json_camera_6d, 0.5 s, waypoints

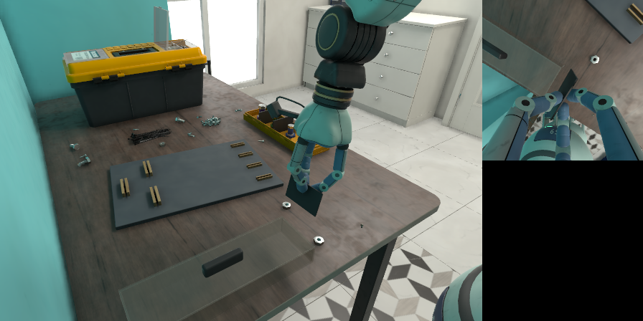R 118 42 565, -16 89 43, 83 -11 54, 8, tips 0 -8 146, 12 7 147, -11 8 146. Base. Camera 453, -1 -85 -53
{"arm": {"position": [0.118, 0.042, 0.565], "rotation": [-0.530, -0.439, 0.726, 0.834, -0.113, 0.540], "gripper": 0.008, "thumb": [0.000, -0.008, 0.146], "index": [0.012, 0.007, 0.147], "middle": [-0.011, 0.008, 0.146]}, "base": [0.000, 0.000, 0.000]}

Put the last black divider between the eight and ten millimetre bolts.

{"arm": {"position": [0.137, -0.037, 0.676], "rotation": [-0.878, -0.257, 0.404, 0.479, -0.488, 0.730], "gripper": 0.000, "thumb": [0.000, -0.006, 0.144], "index": [0.012, 0.005, 0.146], "middle": [-0.011, 0.005, 0.146]}, "base": [0.000, 0.000, 0.000]}
